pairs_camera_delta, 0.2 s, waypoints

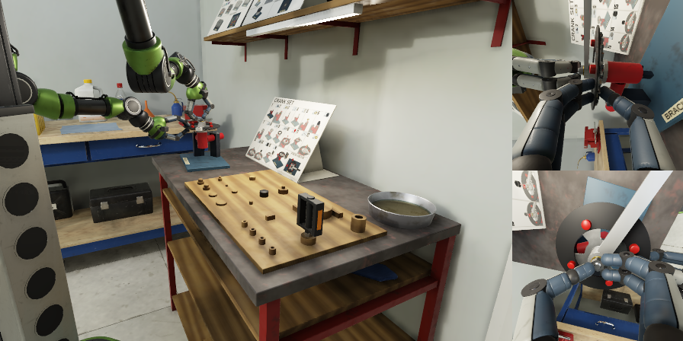R -225 -210 1300, 10 92 39, -76 32 -57, 8, tips 0 -13 129, 12 13 130, -12 12 131. L -287 -174 1282, 81 -9 58, -8 97 25, 4, tips 0 10 145, 12 -11 146, -12 -11 146. Base. Camera 1223, 1 -95 -30

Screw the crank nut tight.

R: position x=+0 y=+0 z=+1 rotation rx=-0.1 ry=+1.3 rz=+0.3 grip=-8 thumb thumb_x=+0 thumb_y=+5 thumb_z=+0 index index_x=+0 index_y=-4 index_z=+0 middle middle_x=+0 middle_y=-5 middle_z=+0 | L: position x=+0 y=+0 z=+0 grip=-4 thumb thumb_x=+0 thumb_y=-10 thumb_z=-4 index index_x=+0 index_y=+9 index_z=-4 middle middle_x=+0 middle_y=+8 middle_z=-4 | base forward=+0 left=+0 turn_left=+0.0
